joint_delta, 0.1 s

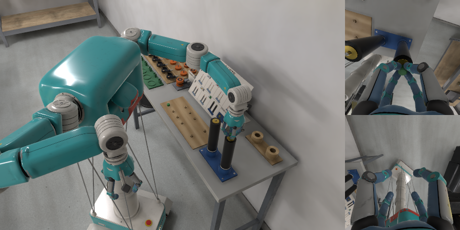R joints 87 106 -67 126 -65 95 46, 309 -401 437, 0 0 -100, -100 8 0, 62, tips 0 -38 123, 38 0 123, 0 38 123, -38 0 123. L joints 87 19 -77 50 -89 85 62, 570 68 263, 0 0 -100, 97 24 0, 12, tips 0 13 123, 12 0 123, 0 -13 123, -13 0 122. Torso joints 583. Base. Camera 592 -782 1120, -24 70 -67, 95 31 -1

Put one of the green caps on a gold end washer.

R500500500500500500500499t500500500i500500500m500501500r500500500 L493498497499496492499488t500490494i484500491m500516490r515500492 B500500500
